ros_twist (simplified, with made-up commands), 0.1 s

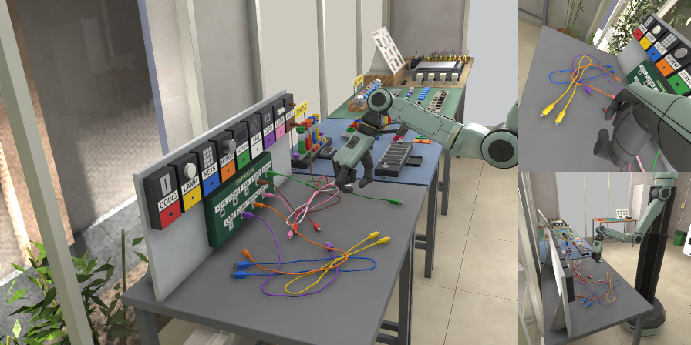R 455 -393 965, -8 -4 -100, 99 13 -9, 10, tips 22 36 128, 24 77 130, 8 52 89, -13 48 79. Base. Camera 1082 766 1550, -26 -89 -36, -95 31 -8

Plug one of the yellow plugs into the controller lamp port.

twist: {linear: {x: 0.033, y: 0.134, z: -0.054}, angular: {x: -0.32, y: -0.05, z: 1.48}}
gripper: {position: 0.010}
thumb: {thumb_x: 0.000, thumb_y: 0.000, thumb_z: 0.000}
index: {index_x: 0.000, index_y: 0.000, index_z: 0.000}
middle: {middle_x: 0.000, middle_y: 0.000, middle_z: 0.000}
ring: {ring_x: 0.000, ring_y: 0.000, ring_z: 0.000}
cmd_vel: {linear: {x: 0.000, y: 0.000}, angular: {z: 0.00}}
